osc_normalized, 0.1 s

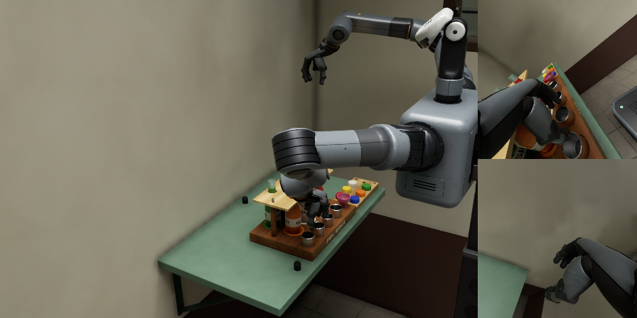R 629 -345 404, 0 0 -100, 97 -23 0, 50, tips 16 13 124, 27 80 125, 6 80 124, -13 40 66. L 372 106 103, 3 -9 -100, -5 99 -9, 54, tips 17 -12 124, 27 -82 125, 6 -82 125, -13 -40 66. Base. Camera -300 1356 960, 56 -72 -41, -81 -59 -5

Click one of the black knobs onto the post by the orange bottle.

[0.000, 0.000, 0.000, 0.000, 0.000, 0.000, -0.05, 0.000, 0.000, 0.000, 0.000, 0.000, 0.000, 0.000, 0.000, 0.000, 0.000, 0.000, 0.000, -0.007, 0.146, -0.006, -0.024, 0.003, 0.026, -0.12, 0.000, 0.000, 0.000, 0.000, 0.000, 0.000, 0.000, 0.000, 0.000, 0.000, 0.000, 0.000, 0.000, 0.000, 0.000]
